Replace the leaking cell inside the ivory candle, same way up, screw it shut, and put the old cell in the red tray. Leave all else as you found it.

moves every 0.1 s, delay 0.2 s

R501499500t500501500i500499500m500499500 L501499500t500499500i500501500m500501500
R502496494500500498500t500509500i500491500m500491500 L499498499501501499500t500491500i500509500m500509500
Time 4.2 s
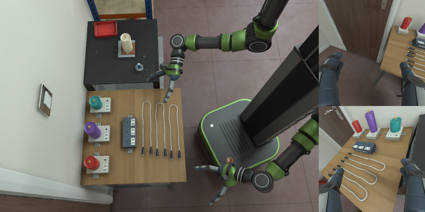C570 R494800383439557445448524582126t500425646i512574647m488574647e599741416 L544800274421553470465501594126t500575645i512426647m488426647e653739330

R504491484500501495500t500512500i500488500m500488500 L498495498503503498500t500488500i500512500m500512500
R507483468500503490500t500511500i500489500m500489500 L495488494507506495500t500489500i500511500m500511500
R511474451499505484500t500510499i500490499m500490499 L493481491510509491500t500489500i500511500m500511500
R515467438497507480500t500511500i500489500m500489500 L493469487510512488500t500489500i500511500m500511500
R518463431495509477500t500511500i500489500m500489500 L496458486507514486500t500489500i500511500m500511500
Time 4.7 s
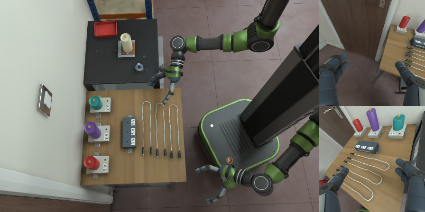C570 R495797377442561446451527583106t500438646i512561647m488561647e601741416 L543798273421557475469498595107t500563646i512439647m488439647e651740328

R520462429493511476500t500512500i500488500m500488500 L500446485502514487500t500489500i500511500m500511500
R521461430492512475500t500503500i500498500m500498500 L504439487498514488500t500489500i500511500m500511500
R522461431491513473500t500512500i500491500m500491500 L506443490496512491500t500489500i500511500m500511500
R524461431491514471500t500502500i500499500m500499500 L505454493496510494500t500489500i500511500m500511500
R525464432491514470500t500512499i500490499m500490499 L504471496497506497500t500489500i500512500m500512500
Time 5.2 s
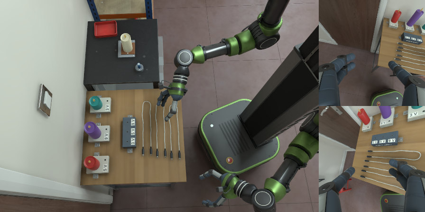C570 R503782348458575449477546586079t500451646i512548647m488548647e604741420 L542778268430571493487496599073t500546646i512455647m488455647e641741319

R527466434492514470500t500498500i500500499m500500499 Lt500488500i500512500m500512500
R524472443493512474500t500498500i500501500m500501500 Lt500488500i500512500m500512500
R519478457494510481500 Lt500498499i500502499m500502499
R513487474496506488500 Lt500491497i500507498m500507498
Lt500495500i500505500m500505500
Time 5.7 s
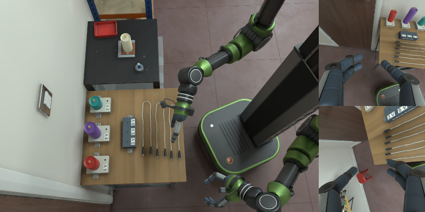C570 R513769321480582446515557581070t500456646i512543646m488543646e596742418 L543769266433574496494500600039t500529646i512472647m488472647e638742315

Lt500493498i500506499m500506499
R501499501 Lt500485495i500512497m500512497
Lt500498500i500502500m500502500
Lt500493499i500506499m500506499
Lt500507503i500496502m500496502
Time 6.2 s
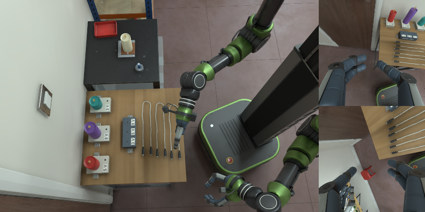C570 R515766316484582445522557579072t500455646i512544647m488544647e594742416 L543769266433574496494500600017t500516642i512482645m488482645e638742315

Lt500506502
L501498501
R502499502 Lt500503501
hold
Li500499500m500499500
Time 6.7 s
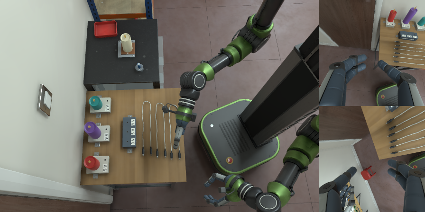C570 R515766316484582445522557579072t500455646i512544647m488544647e594742416 L543769266433574496494500600026t500522645i512479646m488479646e638742315

hold
hold
B500499499
B502494493
B506484483
B510472471
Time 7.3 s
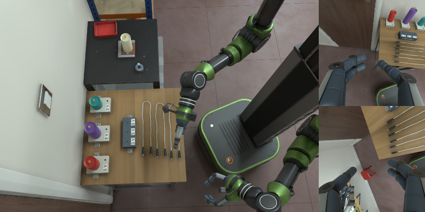C570 R515766317484582445522557579072t500455646i512544647m488544647e594742416 L543769266433574496494500600028t500523645i512478646m488478646e638742315

B513460461
B516451451
B518443443
R500500503 B519438437
B519434433
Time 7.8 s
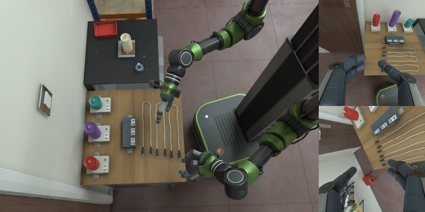C570 R497766347477582447532557575072t500455646i512544647m488544647e589742433 L517769293433574505507500600028t500523645i512478646m488478646e621742327

B520433432
B520434432
B519437435
B517441440
L502499500 B516448447
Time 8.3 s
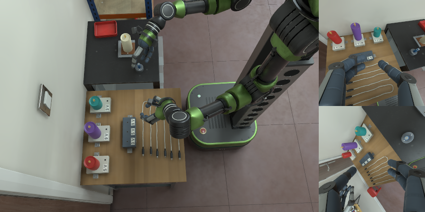C570 R475766402466582453548557567072t500455646i512544647m488544647e583742470 L484769345435574519528500596028t500523645i512478646m488478646e590742359

B514457456
B511467466
B507478477
B504489489
hold
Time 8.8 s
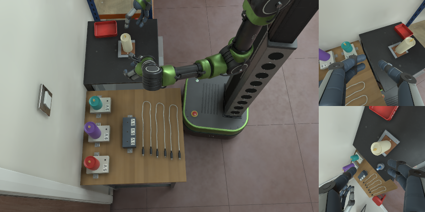C570 R466766454458582460559558556072t500455646i512544647m488544647e585742498 L465768397440574530545500589028t500523645i512478646m488478646e572742388

hold
hold
hold
hold
hold
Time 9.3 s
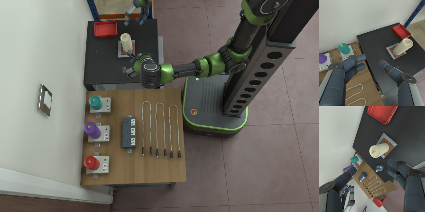C570 R466766455458582461560557556072t500455646i512544647m488544647e585742501 L464769397440574531546500589028t500523645i512478646m488478646e570742391

hold
hold
hold
R497503497504498494500
R492507495509497486500
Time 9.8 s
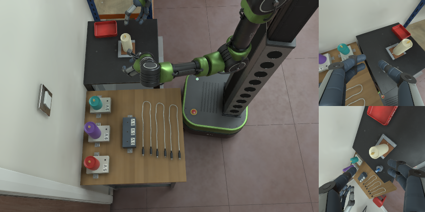C570 R466766456458582461560557556072t500455646i512544647m488544647e585742501 L464769399440574531546500589028t500523645i512478646m488478646e570742392

R485511492516496477500
R480514490521498470500
R478516488525501468500
R478516488527505468500
R480516488529510470500
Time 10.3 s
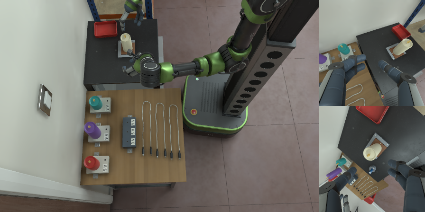C570 R462770453478594472567535565072t500455646i512544647m488544647e569740498 L464768398440574531546500589028t500523645i512478646m488478646e570742391

R482517488529513474500
R487523491524512481500
R492531494516508488500t500503500i500496500m500496500
R497538498509504494500t500505500
R499540500t500503500i500497500m500497500
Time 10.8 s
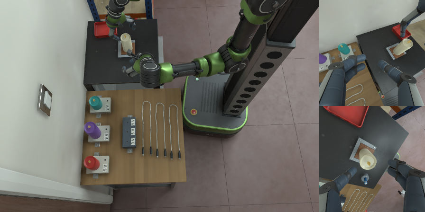C570 R454780449522597513579475556072t500455646i512544647m488544647e538727483 L464769398440574531546500589028t500523645i512478646m488478646e570742392

R501535501t500507499i500495499m500495499
R501527502t500513498i500490499m500490499
R501515501t500505500i500495500m500495500
Rt500504501i500495501m500495501
Rt500498501i500496501m500496501
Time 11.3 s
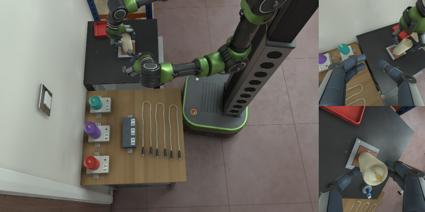C570 R453795449526595518579468553051t500467645i512535646m488535646e532722480 L464769398440574531546500589028t500523645i512478646m488478646e570742392

Rt500499500i500495500m500495500
Ri500499500m500495500
Rt500509499i500494499m500495499
Rt500518496i500488497m500489497
R501499501500499500500t500524493i500483496m500484496
R501499500500490500500t500522493m500483495
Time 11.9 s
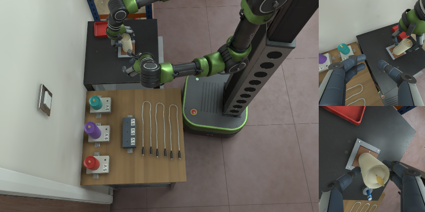C570 R453796449525595518579469553046t500467645i512531647m488531647e532722480 L464769398440574531546500589028t500523645i512478646m488478646e570742392

R502499500500479500500t500522493i500482495m500482495
R503499499500462500500
R504499499500449500500
R504499499500441499500
R504499500500438499500
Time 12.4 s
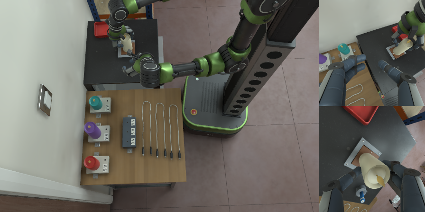C570 R453796449520595524562469572044t500469645i512531646m488530646e533723480 L464769398440574531546500589028t500523645i512478646m488478646e570742392

R504498500500437499500
R504498501499437500500
R503499501500437500500
R503499502500437500500
R503498502500437500500
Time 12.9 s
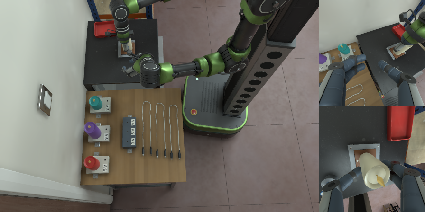C570 R454795448496595531490469594044t500469645i512531646m488530646e534723480 L464769398440574531546500589028t500523645i512478646m488478646e570742392

R503498503500437499500
R502499503500438499500
R502499503500438500500
R501499503500438500500
R501498503500437500500
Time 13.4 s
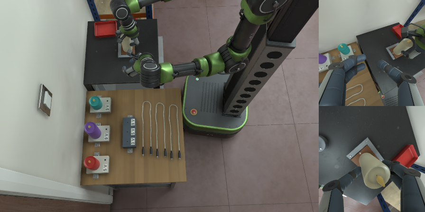C570 R454795449472595513415469542044t500469645i512531646m488530646e535724481 L464769398440574531546500589028t500523645i512478646m488478646e570742392

R500498503501437500500
R500499503500437501500
R500499503500437501500
R499499503500437501500
R499498502500437500500
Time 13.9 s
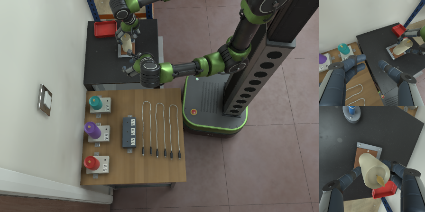C570 R454795450472595486415469458044t500469645i512531646m488530646e535724481 L464769398440574531546500589028t500523645i512478646m488478646e570742392

R499498502500438500500
R499498501500438500500
R498498500500437501500
R499498500500437501500
R499499500500437501500
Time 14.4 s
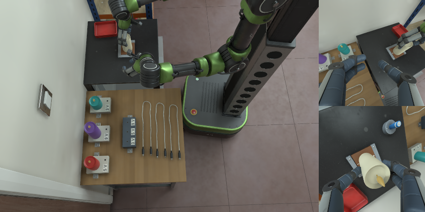C570 R454795450492595470473469409044t500469645i512531646m488530646e534724481 L464769398440574531546500589028t500523645i512478646m488478646e570742392

R499499499500437500500
R499499499499437500500
R500498498499437500500
R500498498499438500500
R501498498499438501500
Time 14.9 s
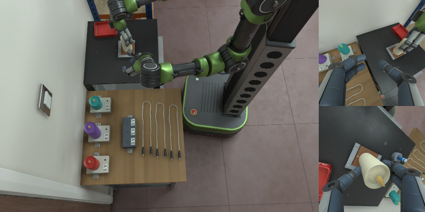C570 R453795450519595476556469423044t500469645i512531646m488530646e533723480 L464769398440574531546500589028t500523645i512478646m488478646e570742392

R501499498499439500500
R501499499500448500500
R500499499500459500500t500516496i500487497m500487497
R501499500500475500500t500506499i500495499m500495499
Rt500499500i500501500m500501500
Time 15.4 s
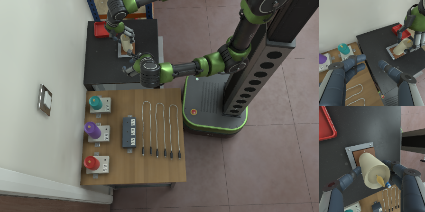C570 R453795449531595501595469501044t500469645i512531646m488530646e532722480 L464769398440574531546500589028t500523645i512478646m488478646e570742392

R501499501t500498500i500502500m500502500
Rt500497500i500503500m500503500
Rt500496500i500503500m500504500
Rt500493500i500506500m500507500
hold
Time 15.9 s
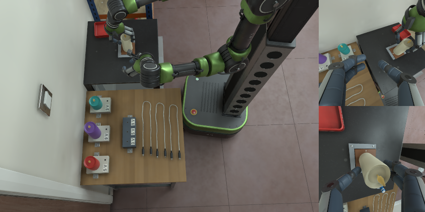C570 R453795449531595506594469516050t500466645i512534646m488533646e532722480 L464769398440574531546500589028t500523645i512478646m488478646e570742392

Ri500503500m500503500
hold
hold
hold
Rt500500501
hold
hold
R502499502
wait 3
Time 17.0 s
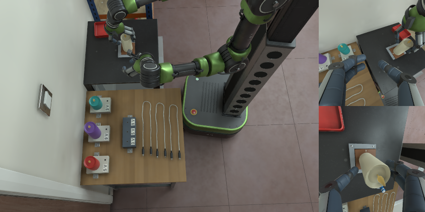C570 R453795449531595506594469516062t500460646i512539646m488539646e532722480 L464769398440574531546500589028t500523645i512478646m488478646e570742392

R501499501500511501500
R501499502500523501500
R502499503500541500500
R502499504500554500500
R503499504500562500500
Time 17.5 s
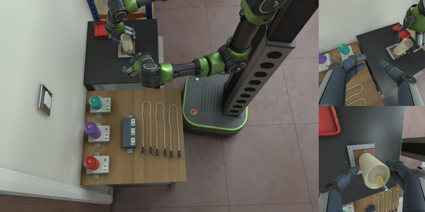C570 R453795449531595501595469501062t500460646i512539646m488539646e533723480 L464769398440574531546500589028t500523645i512478646m488478646e570742392

R503499504500565501500
R503499503500566501500
R503499503500566500500
R503499502500567500500
R503499502500566500500
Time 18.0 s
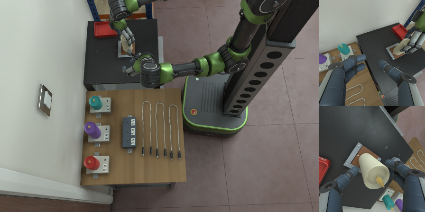C570 R454795450519595476560469426062t500460646i512539646m488539646e534724481 L464769398440574531546500589028t500523645i512478646m488478646e570742392

R504500501500566500500
R504499500500566500500
R504499500500566500500
R503499499500566500500
R503500499500566499500
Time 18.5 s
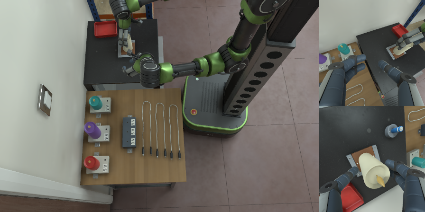C570 R454795450491595470473469409062t500460646i512539646m488539646e535725481 L464769398440574531546500589028t500523645i512478646m488478646e570742392

R503500499500566499500
R502499499500566499500
R502499499500567500500
R501499498500567500500
R501499498500565500500
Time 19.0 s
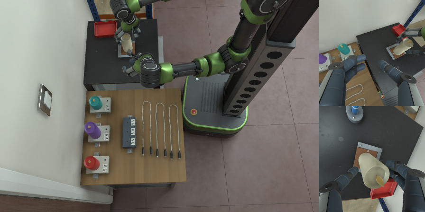C570 R455795449470595490410469470062t500460646i512539646m488539646e535725481 L464769398440574531546500589028t500523645i512478646m488478646e570742392

R501499499500555500500
R502499500500543500500t500504500i500496500m500496500
R502499500500526500500t500505500i500495500m500495500
R502499501499513500500t500505500i500495500m500495500
R501499501t500505500i500495500m500495500
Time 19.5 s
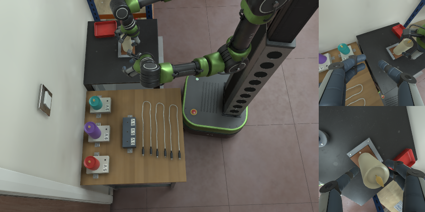C570 R455795449473595515416469545058t500462646i512537646m488537647e535724480 L464769398440574531546500589028t500523645i512478646m488478646e570742392

Rt500505500i500495500m500495500
Rt500506500i500495500m500495500
Rt500500499i500495500m500495500
Rt500505499i500497500m500497500
Rt500514496i500491498m500491498
Rt500523493i500486496m500486496
R501499501500498500500t500523493i500483496m500484496
R501499501500490500500t500523493m500483495
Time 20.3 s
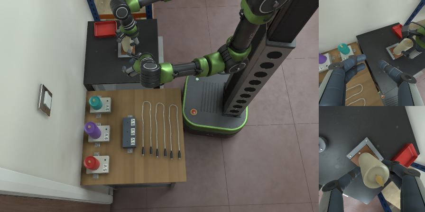C570 R455795449474595516420469551046t500468645i512531647m488530647e535724481 L464769398440574531546500589028t500523645i512478646m488478646e570742392

R502498502500479500500i500483496
R502498503500464500500
R502498504500452501500m500483496
R501498504500444501500
R501498503500441500500
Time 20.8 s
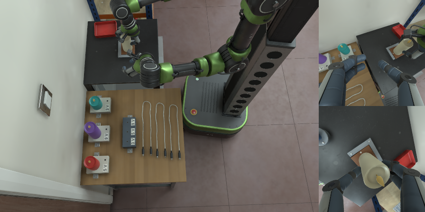C570 R455795449471595511411469534044t500469645i512530646m488530646e535724481 L464769398440574531546500589028t500523645i512478646m488478646e570742392

R501498503501440500500
R500499503501440500500
R500499503500439500500
R500498502500439500500
R500498502500439500500
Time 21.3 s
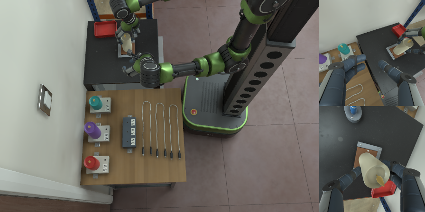C570 R454795450472595486416469456044t500469645i512530646m488530646e535725481 L464769398440574531546500589028t500523645i512478646m488478646e570742392

R500498502500440500500
R499498502500440500500
R499499501500440500500
R499499500500440501500
R499498500500440501500
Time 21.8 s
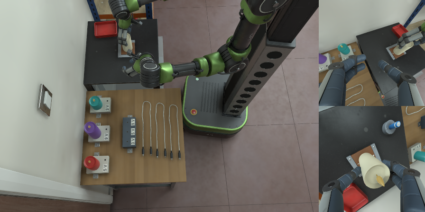C570 R454795450494595470480469407044t500469645i512530646m488530646e534724481 L464769398440574531546500589028t500523645i512478646m488478646e570742392

R500498500500440501500
R500498499500440500500
R500498499500440500500
R499498498500440500500
R500499499500440500500
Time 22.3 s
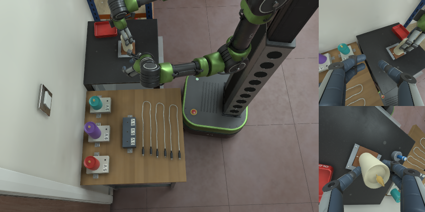C570 R454795450519595476559469425044t500469645i512530646m488530646e533723481 L464769398440574531546500589028t500523645i512478646m488478646e570742392

R500499499499441500500
R501499499499449501500
R501498500499460501500
R501497501500476501500
R501495501t500521494i500482495
